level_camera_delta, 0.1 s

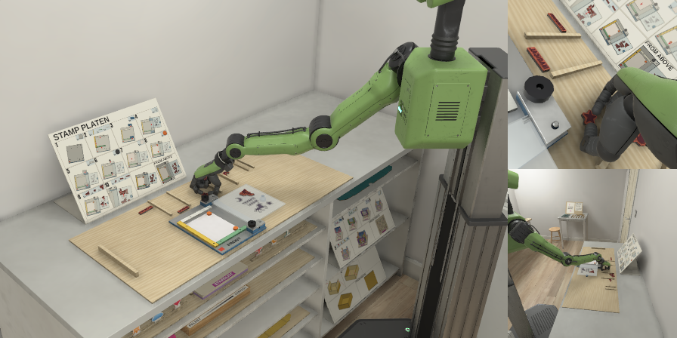R -148 1065 1714, 0 100 -1, -97 0 24, 6, tips 18 31 107, 18 60 108, 7 43 69, -10 41 61. Base. Camera 1067, 1 49 87, 100 -2 0

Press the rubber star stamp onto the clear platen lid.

R500500500500500500499t500501500i500500500m500500501r500500501 B500500500
